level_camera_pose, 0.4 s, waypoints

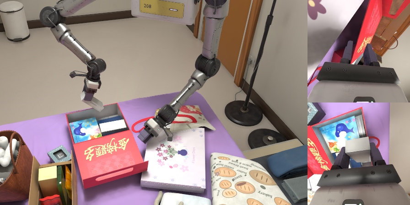R -318 1031 1295, -35 93 -14, -29 4 96, 55. L -21 1145 1097, -68 53 -51, -34 -84 -43, 31. Base. Camera 1243, 2 64 77, 100 -3 0
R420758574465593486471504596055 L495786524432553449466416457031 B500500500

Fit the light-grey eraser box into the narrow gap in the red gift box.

R423758574464592485464500593049
